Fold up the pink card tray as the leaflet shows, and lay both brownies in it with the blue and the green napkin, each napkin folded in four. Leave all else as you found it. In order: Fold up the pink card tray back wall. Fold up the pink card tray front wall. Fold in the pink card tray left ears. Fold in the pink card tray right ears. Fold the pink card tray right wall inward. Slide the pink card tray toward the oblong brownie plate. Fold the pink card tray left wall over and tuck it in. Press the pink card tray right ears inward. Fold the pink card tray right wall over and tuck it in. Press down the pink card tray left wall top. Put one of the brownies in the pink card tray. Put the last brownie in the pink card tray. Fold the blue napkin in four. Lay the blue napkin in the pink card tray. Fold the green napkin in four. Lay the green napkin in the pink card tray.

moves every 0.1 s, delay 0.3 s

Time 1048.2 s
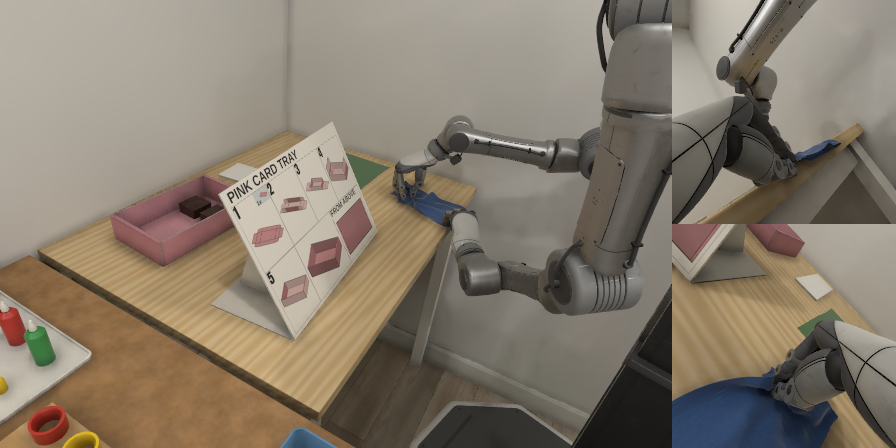C533 R564654531500600500401500516000t517542635i526555636m506555636r489552632e667596491 L593656500495550587503587451000t517459635i522445636m507445637r488448631e604601377

R501488499t503523490 L500488499t503474490e498500493
R501486499t503523490 L500487500t503474490e498500493
R502486499t503523490 L501487501t503474490e498500494
R501486500t503524491 L500486501t503474490e498500494
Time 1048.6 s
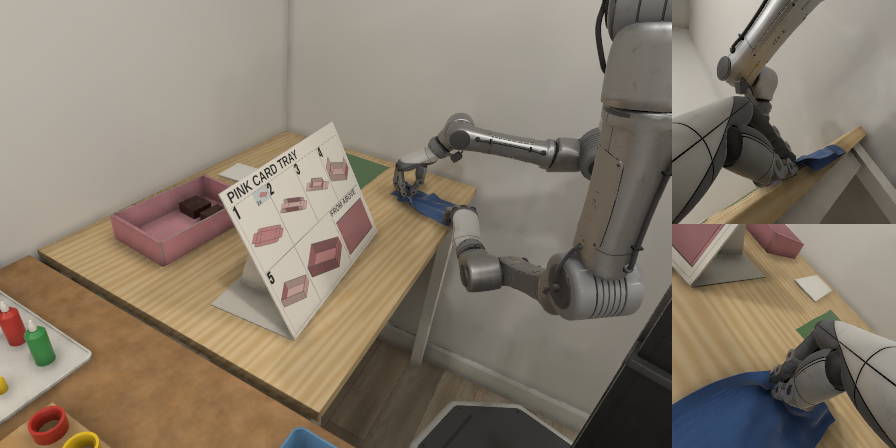C533 R564652531500600500401500516000t517543635i525555636m507555635r489552632e667596491 L593653500495550587503587450000t517459635i521445636m507447636r488448631e603601374

R501487499t503524491 L500486501t503474490e498500494
R501490499t503524491 L500490501t503474490
R501495499t503523490 Lt503474490
Rt503523490 Lt503474490
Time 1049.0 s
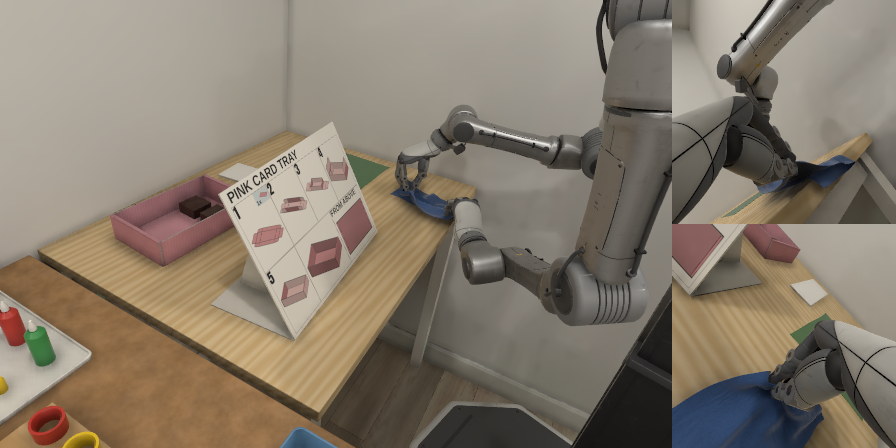C533 R565646531500600500401500516000t517543635i525554636m507555635r489552632e668596492 L593648500495550587503587450000t517459635i521445636m507447636r488448631e602601371

Rt503523490 L500499499t503474490
Rt503523490 Lt503474490
R500496500501501500500t503523491 L502495501t503474490
R502492503501502501500t503523491 L504489504t503474490e498500500
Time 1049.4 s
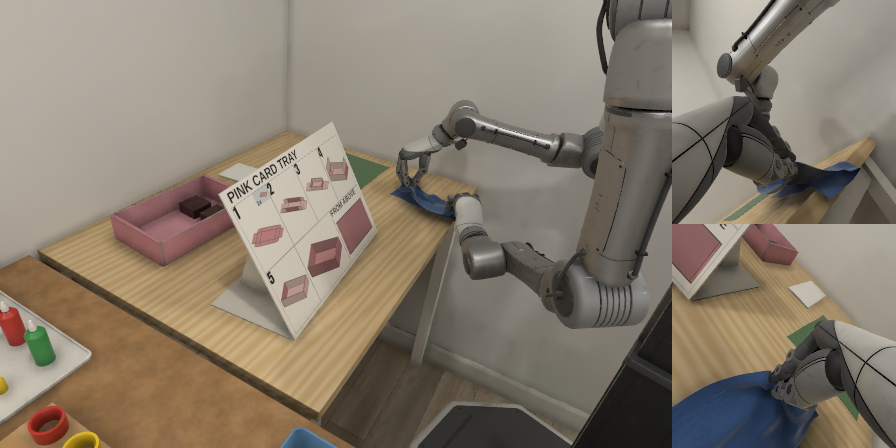C533 R565644531500600500401500516000t517543635i525555636m507555635r489552632e669596492 L593645501495550587503587450000t517459635i521445636m507447636r488448631e602601370

R503489505500503501500t503523491 L505485507t503474490e498500500
R503488506500503500500t503523491 L505485508t503474490e500500501
R502488506500503500500t503523490 L505485508t503474490e501501501
R502488506500503500500t503523490 L505485507t503474490e500500501
R503489506500503500500t503523491 L505484507t503474490e499500501
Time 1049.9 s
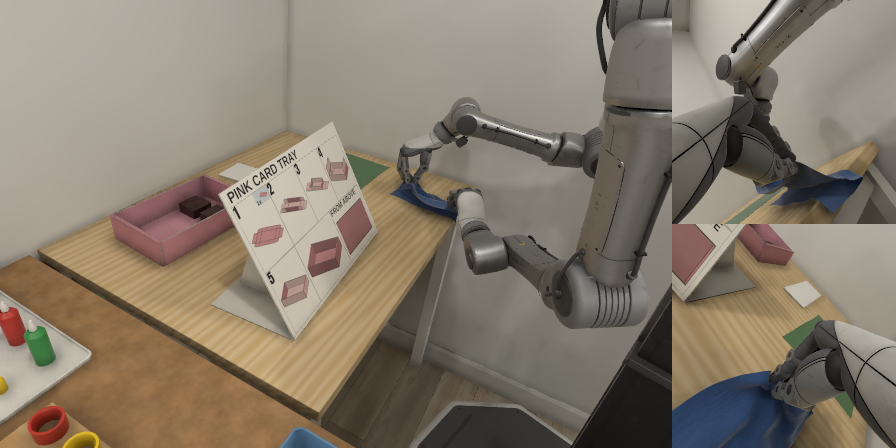C533 R566642532499600500402499518000t517543635i525555636m507555635r489552632e669595492 L594642502495550587503587451000t517459635i521445636m507447636r488448631e602601370

R503488506500503500500t503523491 L505484507t503474490e499500502
R503489506500503500500t503523491 L506486508t503474490e500500504
R503491507t503523491 L507487510t503474490e501500507
R504493508500502500500t503523491 L508488511t503474490e502500509
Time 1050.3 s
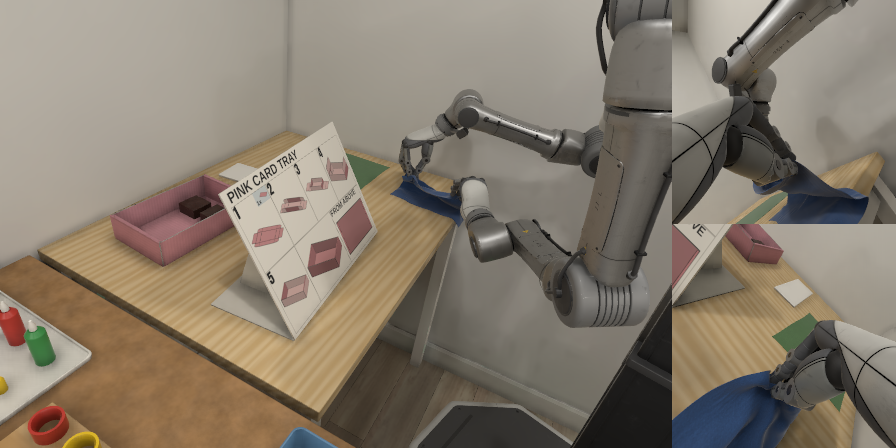C533 R567637536499600500403499523000t517543635i525555636m507555635r489552632e669595494 L596635507495550587504587450000t517459635i521445636m507447636r488448631e602601370

R504493508500503500500t503523491 L508489512t503474490e503500509
R504492508501503500500t503523491 L508489511t503474490e503499510
R504492508501502500500t503523491 L508489511t503474490e503499510
R504492508500502500500t503523491 L508489511t503474490e504499510
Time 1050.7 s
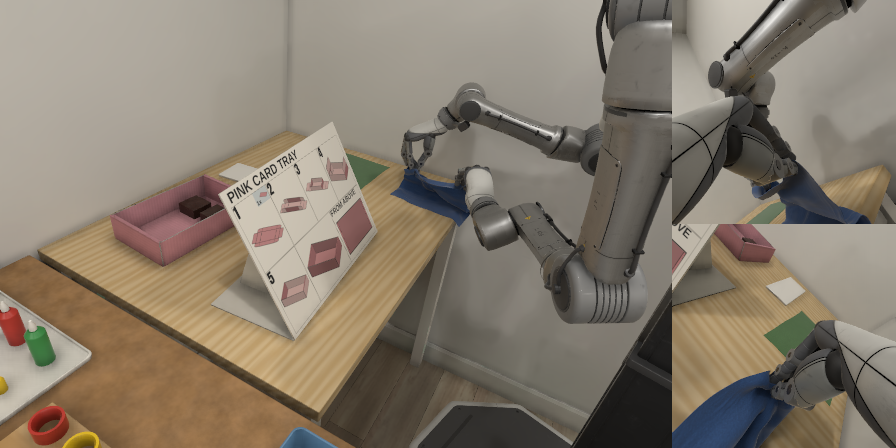C533 R568633539499600500403499526000t517543635i525555636m507555635r489552632e670595495 L599630511495550587504587451000t517459635i521445636m507447636r488448631e603601373

R504492507500502500500t503523491 L507489511t503474490e504499510
R503494505500502500500t503523491 L505491507t503474490e503499507
Rt503523491 Lt503474490
Rt503523491 L500499499t503474490
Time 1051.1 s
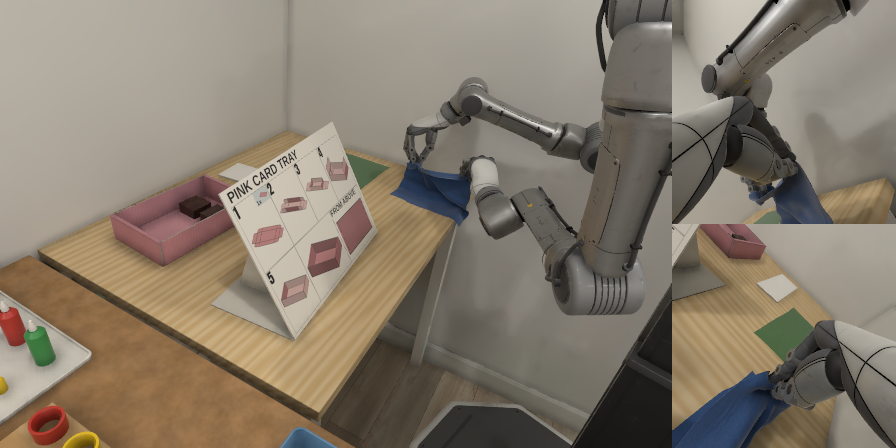C533 R570630543499600500405499530000t517543635i525555636m507555635r489552632e670594497 L602626516495550587503587451000t517459635i521445636m507447636r488448631e605600376

R500499498t503523491 Lt503474490
Rt503523491 Lt503474490
Rt503523491 Lt503474490
Rt503523491 Lt503474490
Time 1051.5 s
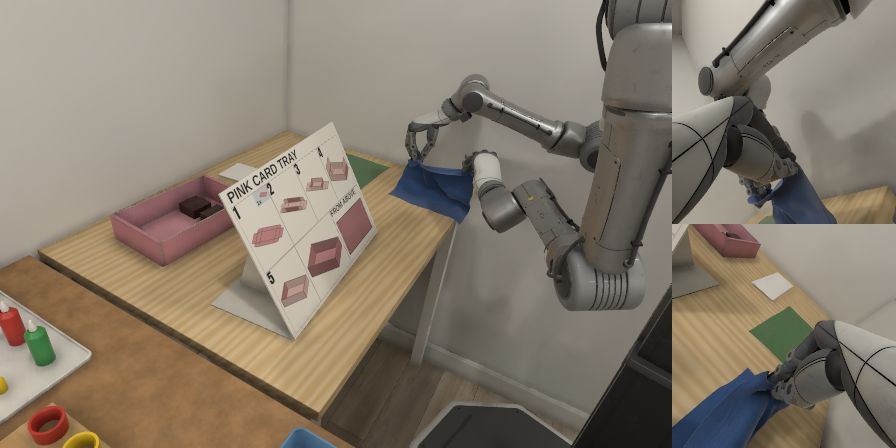C533 R571629545499600500405499531000t517543635i525555636m507555635r489552632e670594497 L604624519495550587504587450000t517459635i521445636m507447636r488448631e606600378

Rt503523491 Lt503474490
Rt503523491 Lt503474490
Rt503523491 Lt503474490
Rt503523491 Lt503474490
Rt503523491 Lt503474490
Rt503523491 Lt503474490e493501500
Rt503523491 Lt503474490e486503499
Rt503523491 Lt503474490e481504499
Rt503523491 Lt503474490e478503499
